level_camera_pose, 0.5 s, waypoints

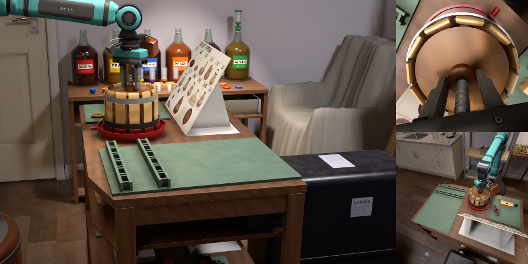R -220 422 1869, 0 100 0, -89 0 46, 43. Camera 594, 0 30 95, 100 -1 0
R445605717500600500411500546043

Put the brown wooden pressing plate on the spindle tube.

R445606717500600500411500545056
